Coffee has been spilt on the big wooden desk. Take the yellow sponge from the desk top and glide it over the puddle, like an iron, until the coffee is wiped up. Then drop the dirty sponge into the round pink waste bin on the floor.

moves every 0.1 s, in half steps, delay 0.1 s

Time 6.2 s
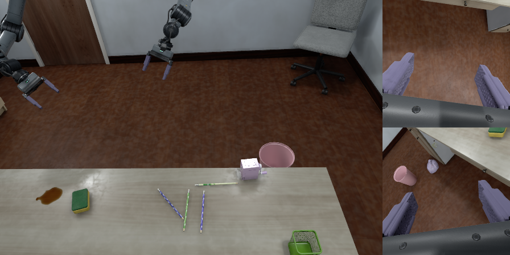C544 R323691504571562465439527425094e256648600 L442686534455579458411466531094e485629636

hold
B502501505
B508503517
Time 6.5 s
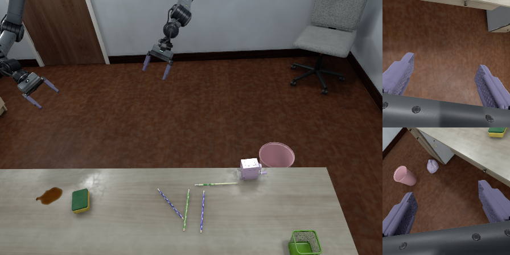C544 R324691504571562465440527425094e256648599 L442686535456579458411466531094e485629636

B516506533
B523508548
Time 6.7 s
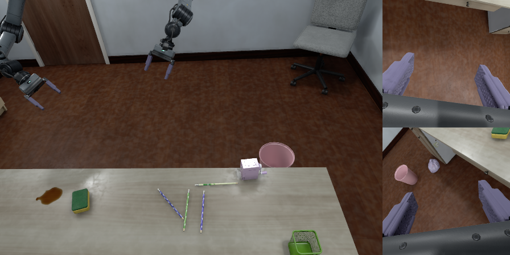C544 R331692499572562469443527422094e259648591 L447686536458579456410466527094e485629639

B528510559
B531512565
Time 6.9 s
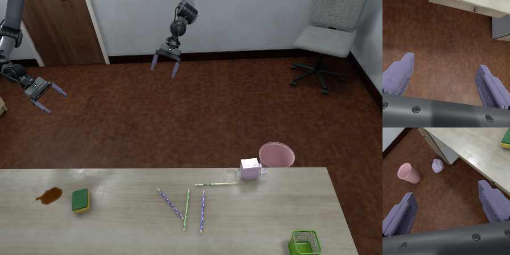C544 R344691490575561475450527417094e264648576 L457686537462579452408466519094e485629644

B532513567
B531512565
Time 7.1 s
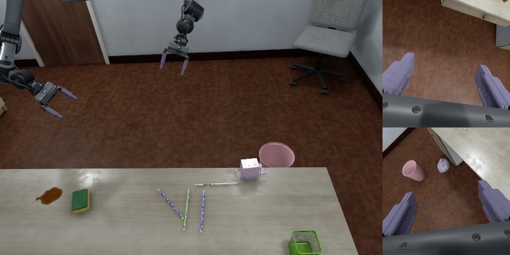C544 R361691482577561483459527413094e273648559 L469686540467579449406466509094e485629649

B527511558
B522509547
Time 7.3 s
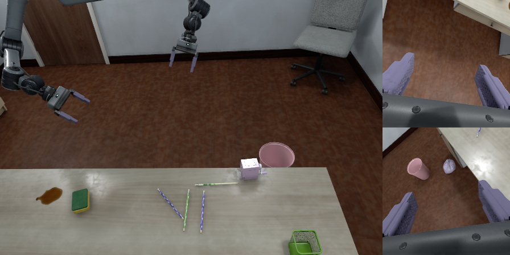C544 R377691476578561490468527409094e282648544 L479686544472579446406466500094e485629654

B516506533
B508502517
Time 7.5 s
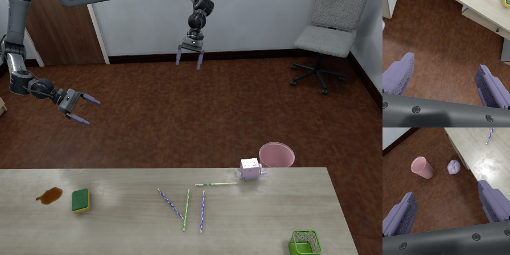C544 R387691474579561495473527408094e288648536 L485686547475579444406467495094e484629657

hold
hold
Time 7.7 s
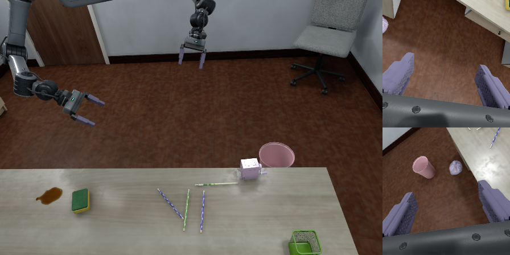C544 R388691473579562495474527407094e288648535 L485686548475579444406466494094e484629658

hold
hold
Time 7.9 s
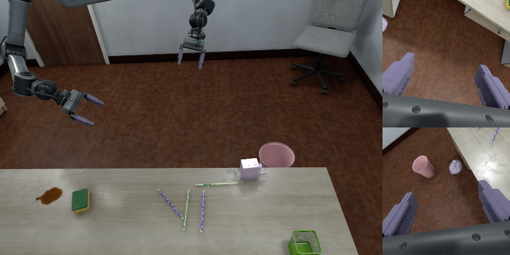C544 R387691474579562495473527407094e288648535 L484686548475579444406466494094e484629658

hold
hold
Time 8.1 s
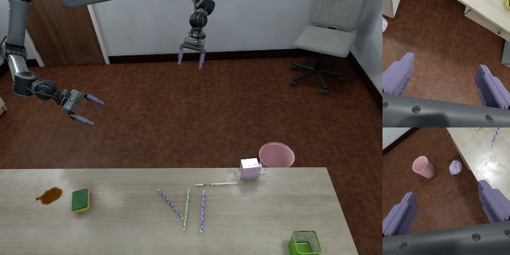C544 R387691473579562495473527407094e288648535 L484686548475579444406466494094e484629658

R495500486500508503500
R487500468498516507500
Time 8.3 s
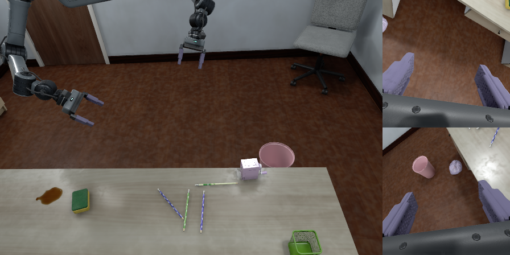C544 R387691472578562493471526408094e288648535 L485686548475579444406466494094e484629658

R479500451498524510500
R475502438498530513500
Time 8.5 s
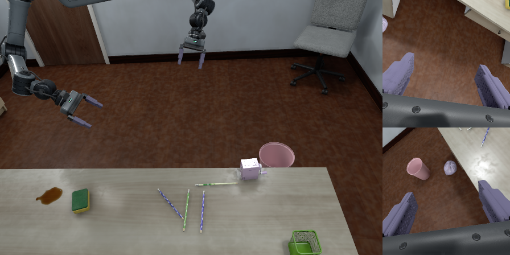C544 R385691467575565486462525411094e288648535 L485686548475579444406466494094e484629658

R474500434497532514500
R473500433495534513500
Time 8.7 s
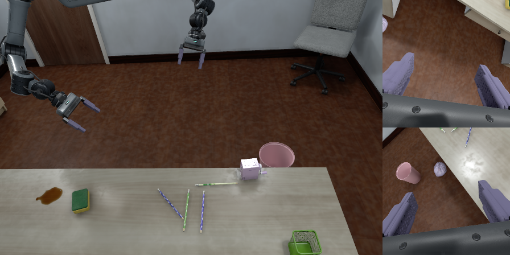C544 R382692460569569477450521416094e288648534 L485686548475579444406466494094e484629658

R473500433495534510500e510504502
R471500434495534510500e514506500
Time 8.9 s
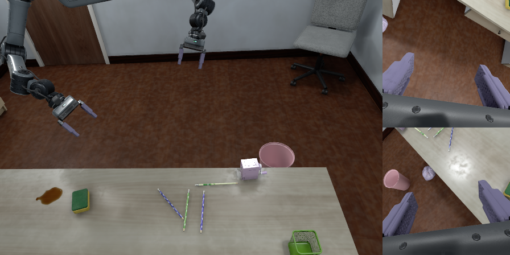C544 R379692452563571467439518423094e289648534 L484686548475579444406466494094e484629658

R471498434493534510500
R471498434493534510500
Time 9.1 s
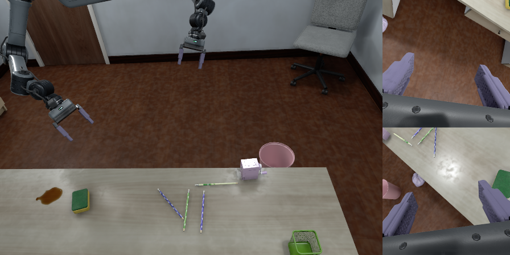C544 R376691445555572458429514431094e290649534 L485686548475579444406467494094e484629658

R470498435494534508500
R471498434493536507500
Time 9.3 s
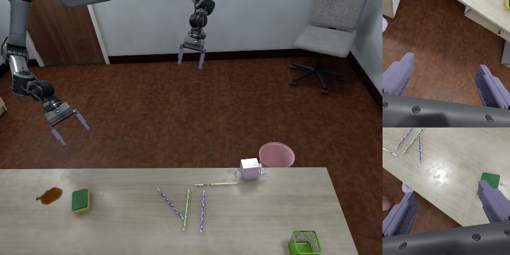C544 R372691438547573450420510441094e292649533 L485686548475579444406466494094e484629658

R471498434490536507500
R471498437490534507500
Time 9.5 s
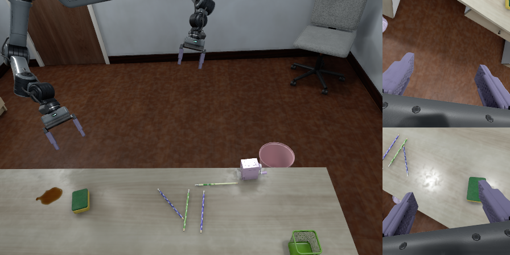C544 R369691430537572441413506452094e293649532 L485686548475579444406467494094e484629658

R472498441489530505500e516500488
R475496447490528504500
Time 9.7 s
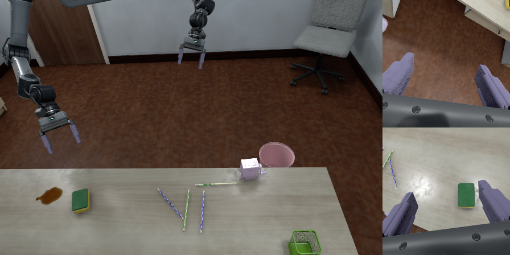C544 R366691423529570435407503462094e295648530 L485686548475579444406467494094e484629658

R480498461493522504500
R487496474494514503500
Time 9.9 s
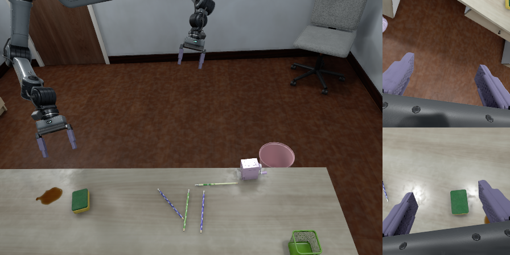C544 R364691419522569431404501471094e297648528 L485686548475579444406467494094e484629658

R493500487
hold
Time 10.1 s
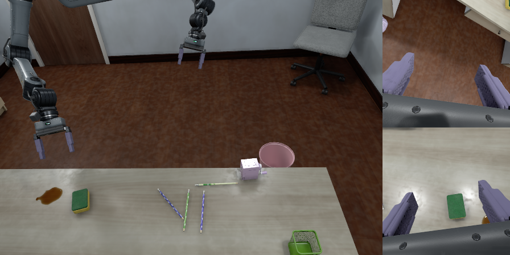C544 R363691417520568429404500473094e297648528 L485686548475579444406466494094e484629658

hold
R501498501
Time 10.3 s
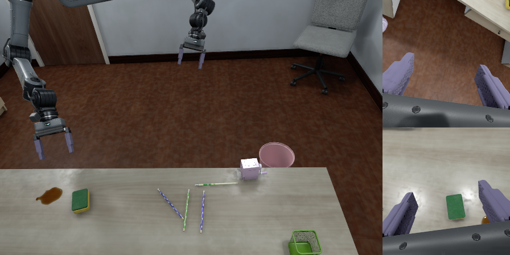C544 R363691417520568429404500473094e297648528 L485686548475579444406466494094e484629658

hold
R500506500 L500506500
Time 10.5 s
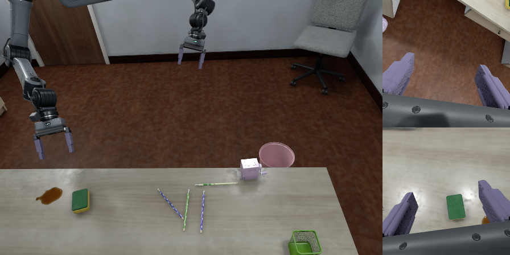C544 R363690417520568429404500473094e297648528 L485686548475579444406466494094e484629658

R500516500e503518503 L500516500e500516500
R500528500e501532501 L500528500e500530500
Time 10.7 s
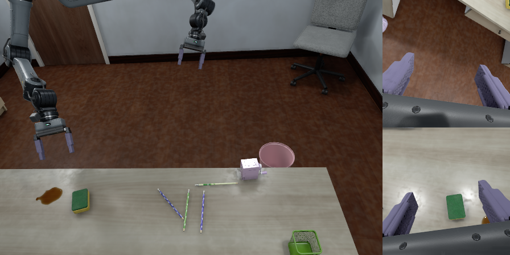C544 R363692417520568429404500473094e297649528 L485688548475579444406467494094e484631658

R499538501e499540501 L500536500e500538500
R499544499e500540500 L500544500e500540500
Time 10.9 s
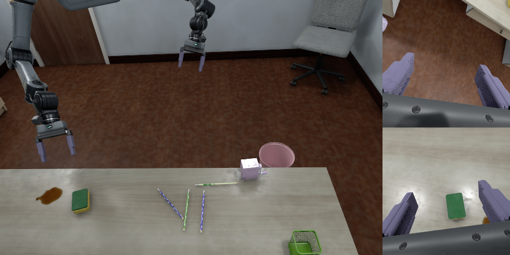C544 R363696417520568429404500473094e297653528 L485692548475579444406466494094e484635658

R500552500e500542500 L500552500e497544500
R501548501e500542500 L500550500e497544500
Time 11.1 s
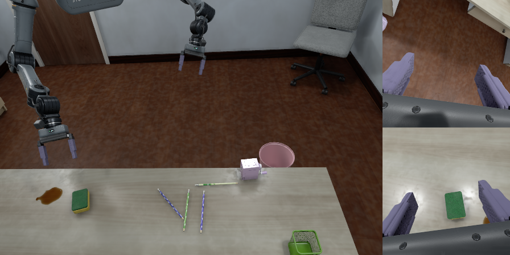C544 R363702417520568429404500473094e297658528 L485698548475579444406466494094e484640658

R500542500e500542500 L500542500e500542500
R500540500e500542500 L500540500e500542500
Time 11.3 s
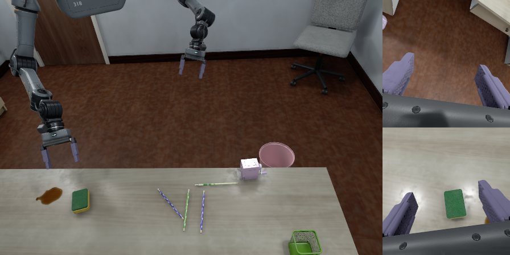C544 R363707417520568429404500473094e297663528 L485702548475579444406466494094e484645658

R500540500e500542500 L500540500e500542500
R500542500e500542500 L500542500e500542500
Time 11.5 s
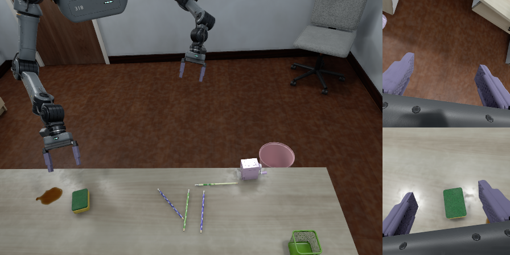C544 R363712417520568429404500473094e297667528 L485707548475579444406466494094e484649658

R500542500e500542500 L500542500e500542500
R500542500e500542500 L500542500e500542500
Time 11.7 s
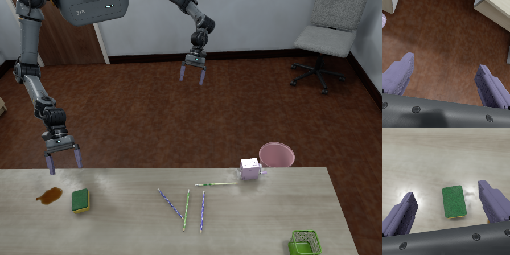C544 R363716417520568429404500473094e297672528 L485712548475579444406466494094e484654658

R500540500e500542500 L500540500e500542500
R500540500e500542500 L500540500e500540500
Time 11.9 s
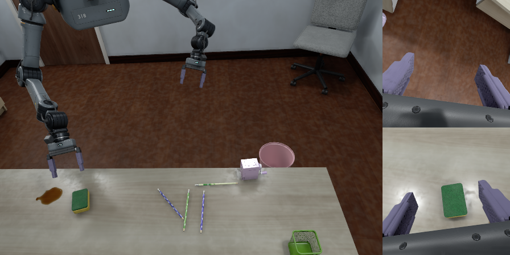C544 R363721417520568429404500473094e297677528 L485717548475579444406466494094e484659658

R500538500e500540500 L500538500e500540500
R500540500e500540500 L500538500e500540500
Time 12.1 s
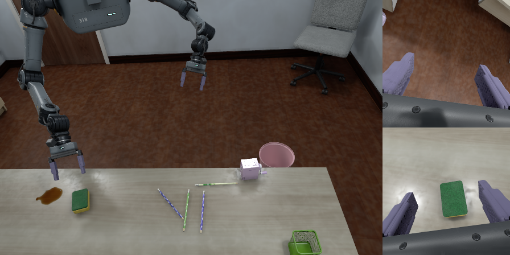C544 R363725417520568429404500473094e297681528 L485721548475579444406466494094e484663658

R500540500e500540500 L500538500e500540500
R500540500e500540500 L500540500e500540500
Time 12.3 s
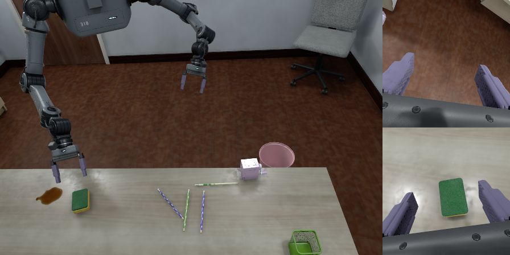C544 R363730417520568429404500473094e297686528 L485725548475579444406466494094e484668658

R500540500e500540500 L500542500e500540500
R500534500e500540500 L500536500e501538501
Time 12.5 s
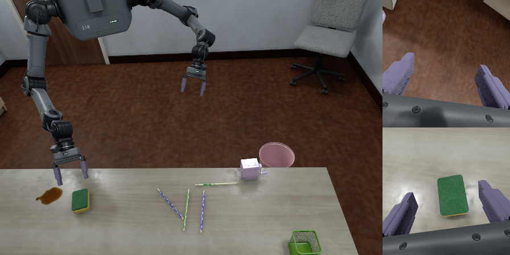C544 R363734417520568429404500473094e297690528 L485730548475579444406466494094e484672658

R500524500e497538500 L500524500e504534502
R500514500e497522500 L500512500e503520500
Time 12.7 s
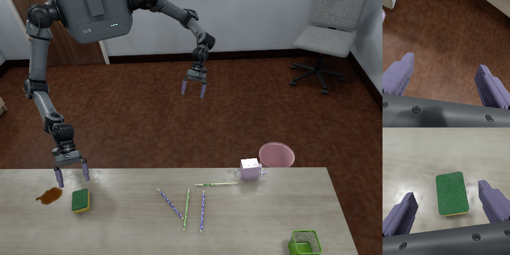C544 R363737417520568429404500473094e297694528 L485733548475579444406467494094e484676658

hold
hold
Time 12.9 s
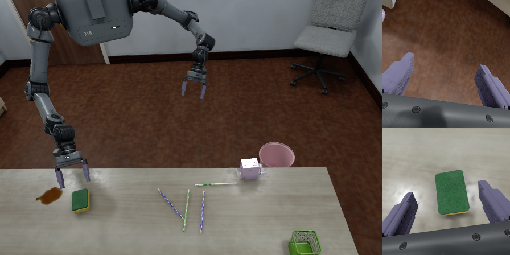C544 R363738417520568429404500473094e297695528 L485733548475579444406467494094e484677658

hold
hold
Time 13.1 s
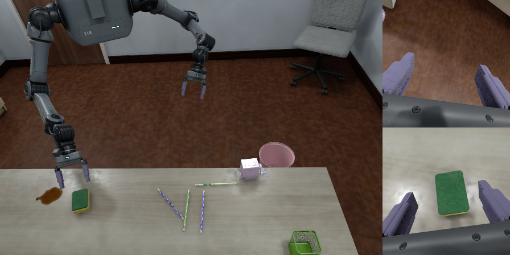C544 R363738417520568429404500473094e297695528 L485733548475579444406466494094e484677658

hold
R502516487499502499500
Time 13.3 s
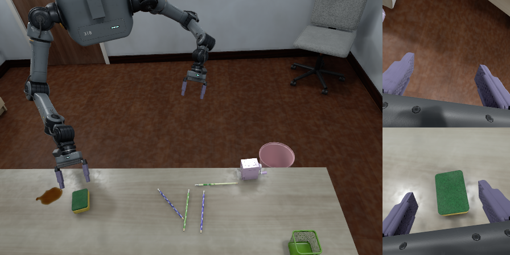C544 R363738417520568429404500473094e297695528 L485733548475579444406466494094e484677658

R502534476
R504544469
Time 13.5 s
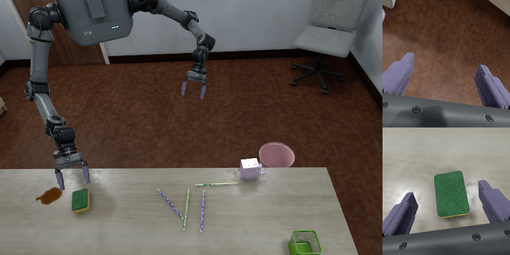C544 R363741415520567429403500474094e299695526 L484733548475579444406466494094e484677658

R504550469
R504552475
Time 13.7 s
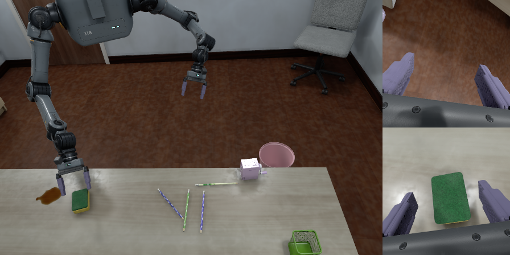C544 R363747411520567429403500474094e302694524 L485733548475579444406467494094e484677658

R502548482500502500484
R503542489
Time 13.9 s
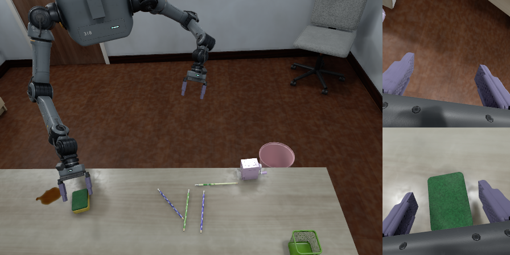C544 R364752409519567429403500474094e305693522 L485733548475579444406467494094e484677658

R503532492
R500518494
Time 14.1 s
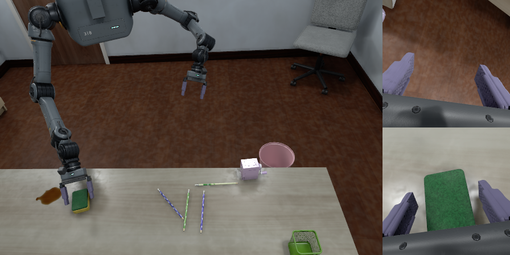C544 R364756408519567429403500475086e308693521 L485733548475579444406467494094e484677658

hold
hold
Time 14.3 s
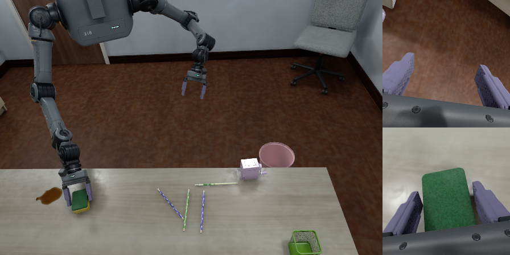C544 R364757407519567428403500475078e308693521 L485733548475579444406466494094e484677658

R501500501500500500475
hold
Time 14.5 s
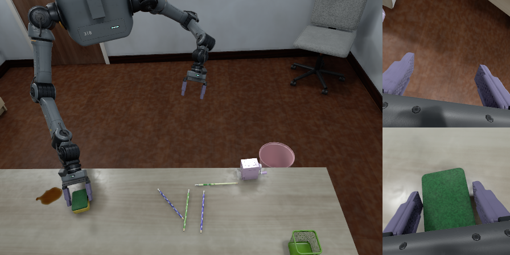C544 R364757408519567428403500475064e308693521 L484733548475579444406466494094e484677658

hold
R499502501
